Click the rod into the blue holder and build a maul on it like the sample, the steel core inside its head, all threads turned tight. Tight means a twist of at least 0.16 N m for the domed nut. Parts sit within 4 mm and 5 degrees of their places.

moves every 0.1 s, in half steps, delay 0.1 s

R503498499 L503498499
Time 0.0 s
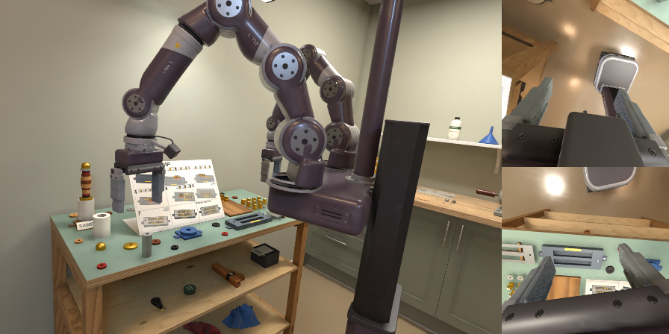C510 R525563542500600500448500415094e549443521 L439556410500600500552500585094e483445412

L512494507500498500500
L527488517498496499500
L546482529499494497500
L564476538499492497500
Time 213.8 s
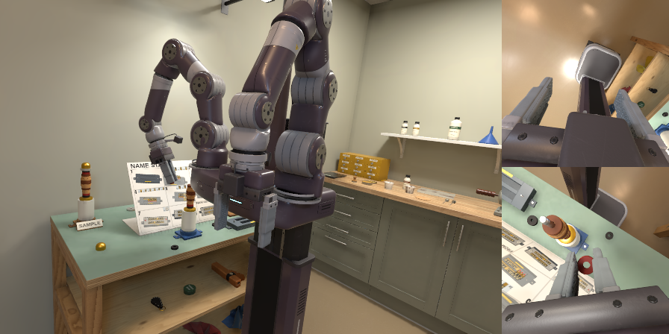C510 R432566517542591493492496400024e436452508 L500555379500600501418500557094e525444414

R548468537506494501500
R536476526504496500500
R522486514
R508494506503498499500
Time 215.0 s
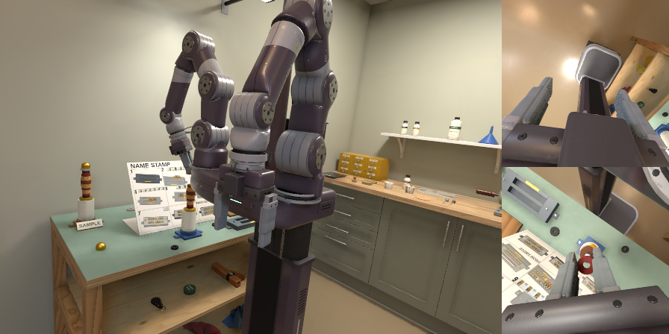C510 R447559526540592499497500400024e450446505 L500555379500600501418500557094e525444414

R511504497
R505506498
R501508498
R500510500
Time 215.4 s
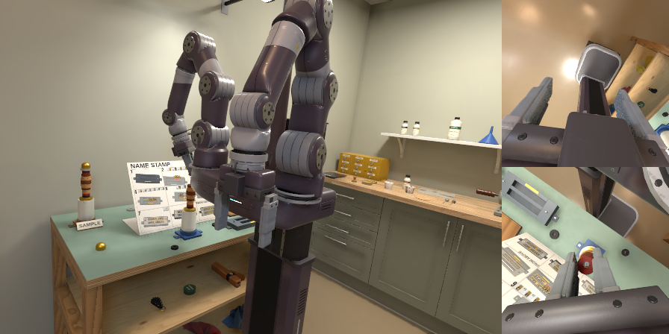C510 R449560525540591499497500400024e450446505 L500555379500600501418500557094e525444414

R500510500
R501510498
R501506498
hold
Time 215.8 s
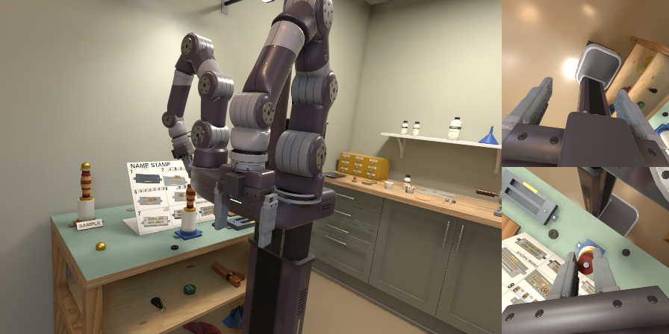C510 R449563525540591499497500400024e449447507 L500555379500600501418500557094e525444414

hold
R500514500
R500530500
R500532500
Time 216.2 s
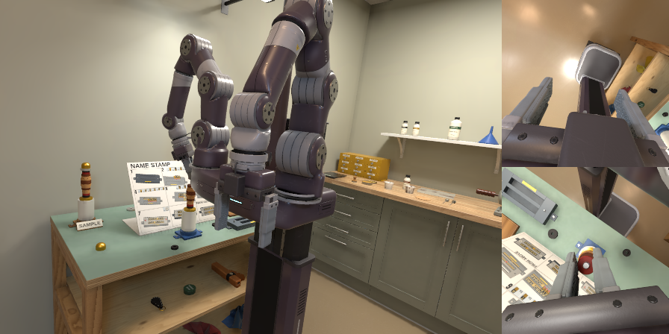C510 R449565525540591499497500400024e447448508 L500555379500600501418500557094e525444414

R500524500500500500517
R501514498
hold
hold
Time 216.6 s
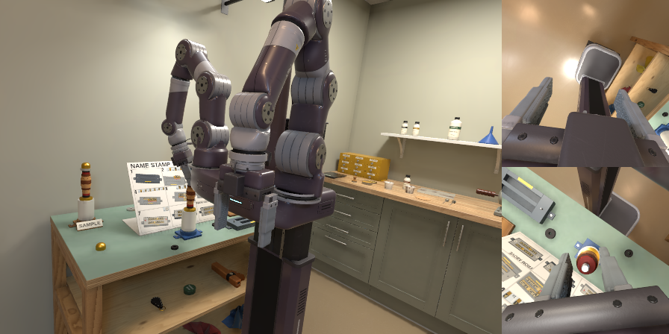C510 R449570525541591499497500400041e443451511 L500555379500600501418500557094e525444414

R501494498
R491478500
R479460500500500500504
R462460498497498501500
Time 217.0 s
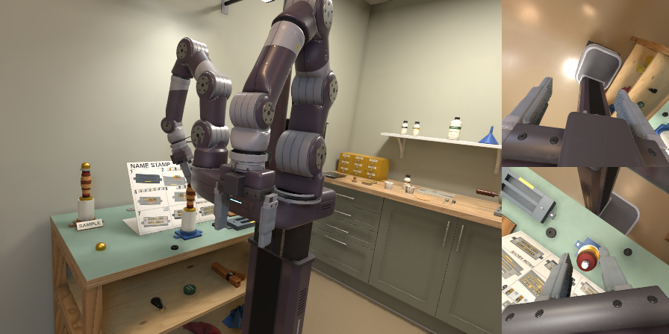C510 R447566525540591499497500400041e444450510 L500555379500600501418500557094e525444414

R446478496496494500500
R435520491495490497500
R432558482495486497500
R440580468493484496500
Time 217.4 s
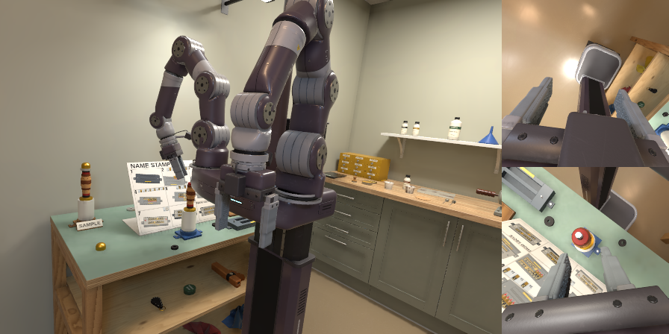C510 R436566524542591499502498400045e440450508 L500555379500600501418500557094e525444414

R453584457492482494500
R470582446494482490500
R485582438496482486500
R505580435499482484500
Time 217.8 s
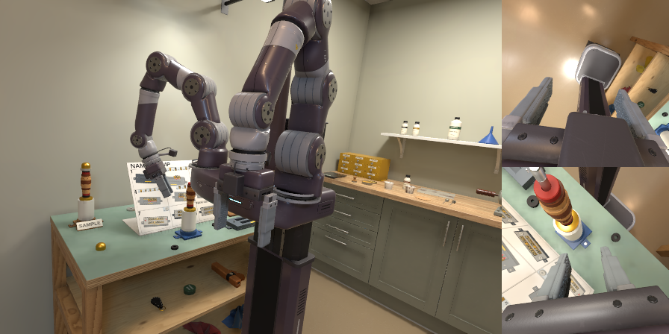C510 R427583514548588501515493401045e420464509 L500555379500600501418500557094e525444414

R521578434501484480500
R537576438504488480500
R548574444508492480500e442596433 Le500502500
R553566456512498481500
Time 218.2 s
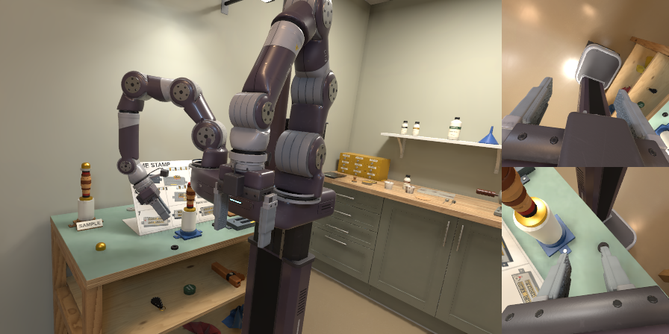C510 R432600501561579509524493403045e404483497 L500555379500600501418500557094e525444414

R554560467513502484500
R545546479511504488500
R533532488508502493500
R521516495504502497500
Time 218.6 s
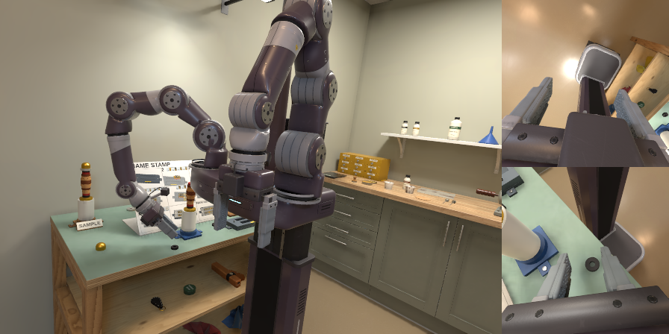C510 R441612495570570516523499403045e397500486 L500555379500600501418500557094e525444414

hold
hold
R502500501
R503504499
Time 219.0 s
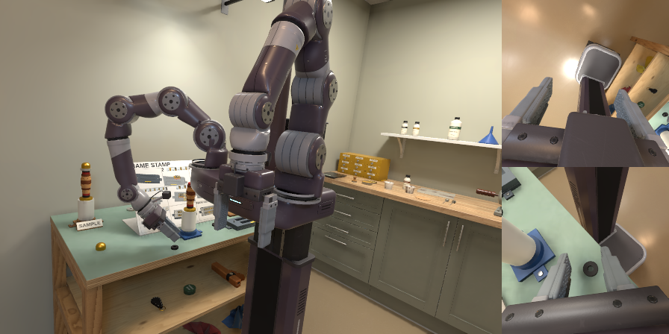C510 R443613494570570516522500403045e397504485 L500555379500600501418500557094e525444414

R504518497
R503534495
R502542496
R503536499
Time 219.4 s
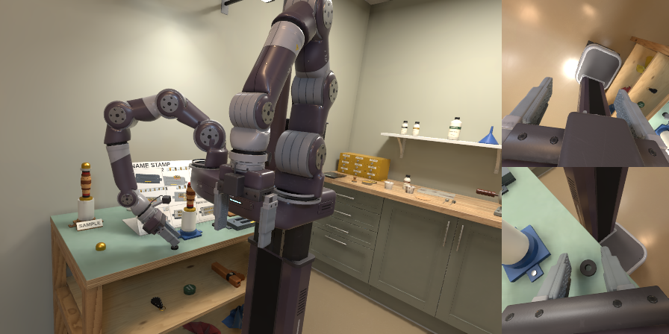C510 R443618494570569516522500403045e396508484 L500555379500600501418500557094e525444414

R502520501
hold
R500500500
R502500501500500500460
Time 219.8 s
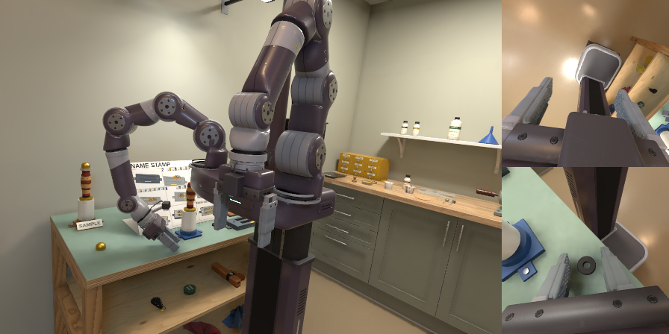C510 R443622494570569516522500403045e395513484 L500555379500600501418500557094e525444414

R502500501500500500460
R503500499500500500473
hold
R501496498
R500478500499500502500
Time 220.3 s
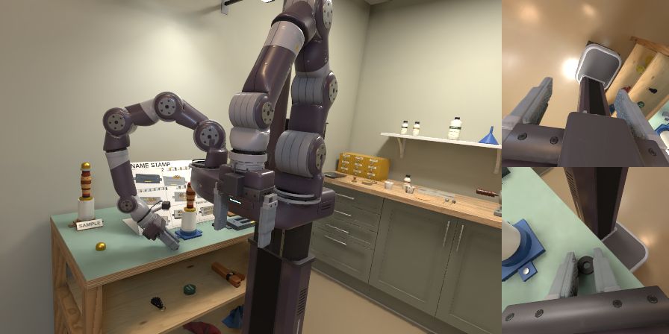C510 R443622494570569516522500403025e395513484 L500555379500600501418500557094e525444414

R495458502501502503500
R478444504503504508500
R458438507502506513500
R436436514504504518500
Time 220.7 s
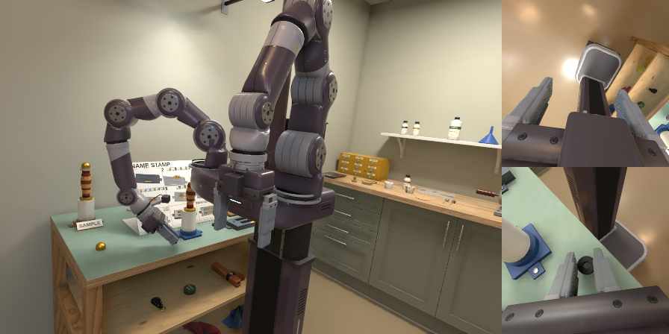C510 R441615494568572515521501402025e397504485 L500555379500600501418500557094e525444414

R423436518504500522500
R414434522505494525500
R414434525507488526500
R415432528508484527500
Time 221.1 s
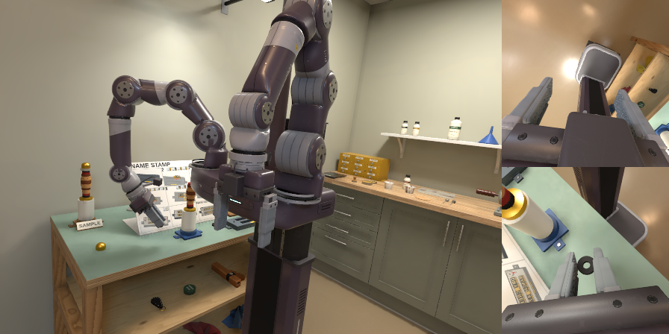C510 R425601497556581517520506402025e401486488 L500555379500600501418500557094e525444414

R419430530509480525500
R424426532510478523500
R434420540511476522500
R450416548513474518500
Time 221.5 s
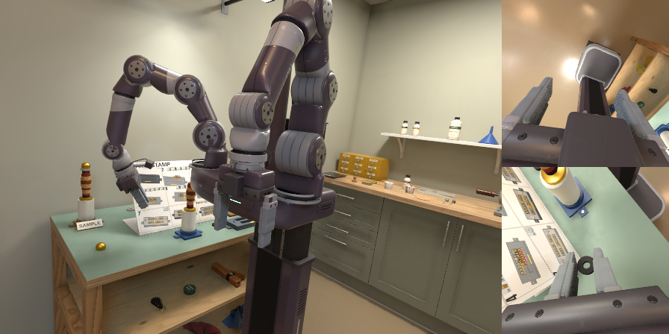C510 R408587503537589527531516406025e410470489 L500555379500600501418500557094e525444414

R469412558516472513500
R503420567517474502500
R537430571518478491500
R569448566514484482500
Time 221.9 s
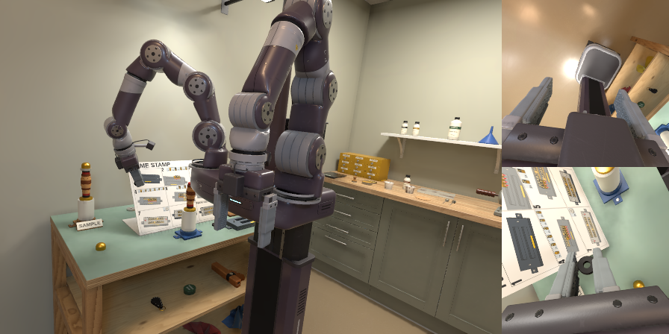C510 R401570515522589541546527416024e422458492 L500555379500600501418500557094e525444414

R590466557509490475500
R603478545506496472500
R609482533502498470500
R613486521499502468500
